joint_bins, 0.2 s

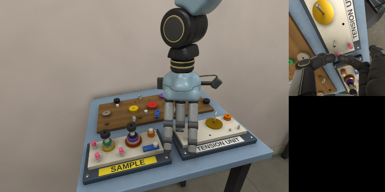R joints 38 26 25 130 -17 30 -125, 516 -127 54, -2 4 -100, -57 82 5, 5, tips 0 -16 158, 30 104 172, 0 13 160, -30 103 172. Torso joints 524. Base. Camera 307 201 382, 64 -59 -50, -71 -70 -8

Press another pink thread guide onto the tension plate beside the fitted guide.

127 129 127 128 127 127 129 0 128 135 124 128 127 128 128 117 121 128 127 129 128 128 128 128
